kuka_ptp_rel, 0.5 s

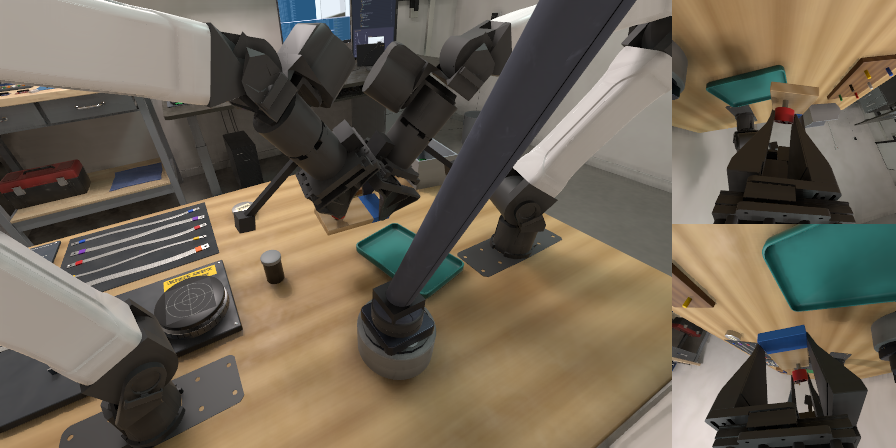R joints 63 -32 138 38 90 -29, 189 -91 95, 26 52 -81, -96 3 -29, 54. L joints 74 -16 124 33 91 -28, 172 -5 127, 19 -61 -77, 95 -10 30, 24. Camera -192 159 385, 74 -33 -59, -45 -89 -6

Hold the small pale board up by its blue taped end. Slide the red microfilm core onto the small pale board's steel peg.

R: GRIP(49.5)
L: PTP_REL {A1 -1.71, A2 0.10, A3 2.70, A4 -2.99, A5 -2.05, A6 -0.58}
L: GRIP(18.7)
